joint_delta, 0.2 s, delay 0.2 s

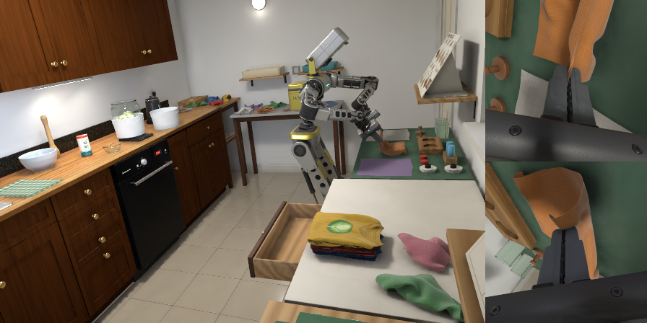R joints 48 78 -74 124 55 -35 137, 421 -238 885, 53 39 -76, -81 -3 -58, 2. L joints 81 11 -107 112 35 -82 22, 415 -38 886, 61 -11 -78, -79 -3 -61, 2. Torso joints 424. Base. Camera 567 -2294 1501, -41 86 -31, 91 39 -14

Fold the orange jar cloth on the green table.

R440523484524394543569498 L467478459520445471556498 T503
